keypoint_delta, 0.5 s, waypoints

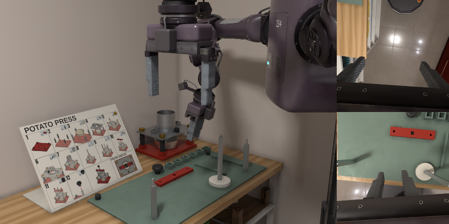R 80 382 1119, -22 97 14, 54 0 84, 34. L 17 132 620, 0 100 0, 77 0 -64, 110. Base. Camera 615, 0 26 97, 100 1 0

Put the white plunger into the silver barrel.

R500500500 L499500500502499500502501500 B489488417
